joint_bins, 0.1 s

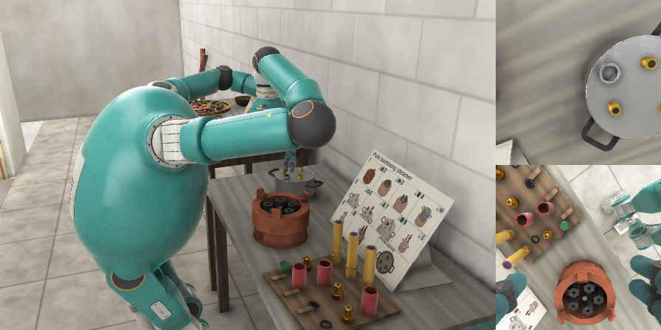R joints 104 76 -44 137 123 -103 -56, 287 -184 384, 1 -1 -100, -85 53 -1, 90, tips 0 -54 146, 12 53 147, -12 53 147. L joints 99 63 -86 92 -85 77 111, 533 225 171, -1 1 -100, 49 87 1, 126, tips 0 97 130, 12 -96 132, -12 -96 132. Torso joints 443. Base. Camera -85 -1190 769, 28 89 -37, 95 -30 -2

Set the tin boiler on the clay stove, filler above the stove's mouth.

128 128 128 128 128 128 128 183 128 128 128 128 128 128 128 128 128 125 127 128 114 129 127 114 255 128 128 128 128 128 128 128 128 128 128 128 128 128
